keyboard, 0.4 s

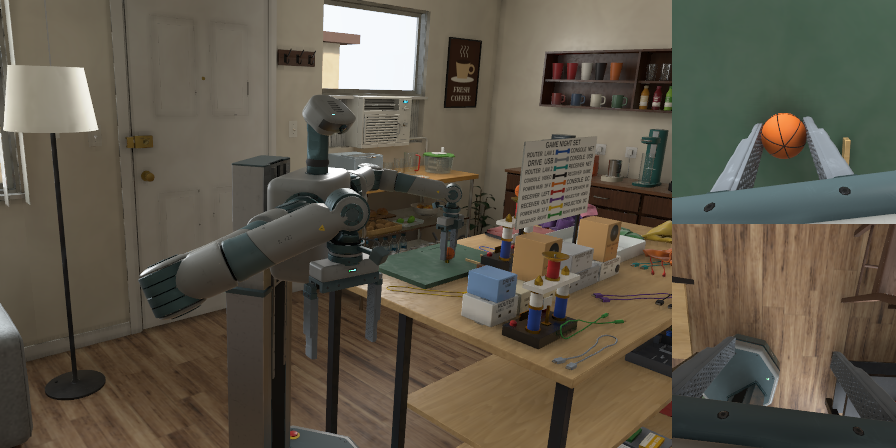R 26 478 983, 0 100 -1, -82 0 -57, 128. L 473 663 2176, 0 100 0, 70 0 71, 52. Base. Camera 712, 1 24 97, 100 -3 0

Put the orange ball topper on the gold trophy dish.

L> a15 r32 s62 q12 x3
